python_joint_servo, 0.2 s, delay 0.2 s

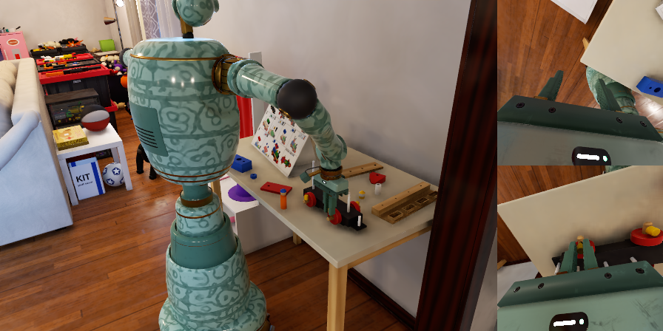R joints 86 111 -129 121 -131 56 19, 163 -501 60, 0 0 -100, 26 97 0, 12. L joints 80 86 -93 130 105 -92 73, 318 373 181, 0 0 -100, 1 -100 0, 62. Torso joints 375. Base. Camera -696 -1092 711, 60 67 -43, 72 -69 -6
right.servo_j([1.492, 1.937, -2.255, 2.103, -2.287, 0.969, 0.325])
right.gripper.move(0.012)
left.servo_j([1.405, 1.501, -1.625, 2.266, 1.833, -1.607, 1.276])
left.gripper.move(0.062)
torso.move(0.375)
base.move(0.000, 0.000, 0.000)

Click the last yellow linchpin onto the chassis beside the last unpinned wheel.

right.servo_j([1.494, 1.930, -2.265, 2.097, -2.289, 0.957, 0.335])
right.gripper.move(0.000)
left.servo_j([1.405, 1.501, -1.625, 2.266, 1.833, -1.608, 1.277])
